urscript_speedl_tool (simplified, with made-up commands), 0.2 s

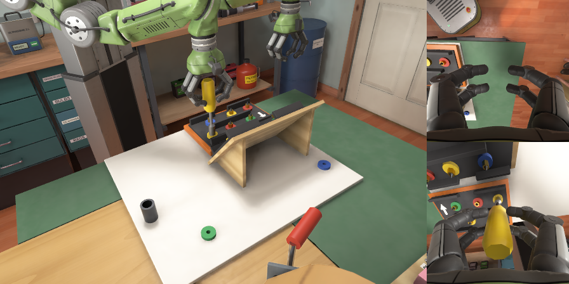R -40 380 716, 0 100 0, -92 0 -38, 26, tips 18 -21 130, 18 21 131, -18 21 131, -18 -21 131. L 221 372 970, 0 100 0, 86 0 51, 30, tips 18 23 131, 18 -23 131, -18 -22 130, -18 23 131. Base. Camera 529, -4 59 81, 100 7 0

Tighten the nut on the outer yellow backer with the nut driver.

right: speedl(in_tool([0.000, -0.001, -0.002, 0.00, 0.00, -0.04]), a=5)
right: rq_move(202)
right: set_thumb([0.000, 0.000, 0.000])
right: set_index([0.000, 0.000, 0.000])
right: set_middle([0.000, 0.000, 0.000])
right: set_ring([0.000, 0.000, 0.000])
left: speedl(in_tool([0.000, 0.000, 0.000, 0.00, 0.00, 0.00]), a=5)
left: rq_move(195)
left: set_thumb([0.000, 0.000, 0.000])
left: set_index([0.000, 0.000, 0.000])
left: set_middle([0.000, 0.000, 0.000])
left: set_ring([0.000, 0.000, 0.000])
set_base([0.000, 0.000, 0.00])
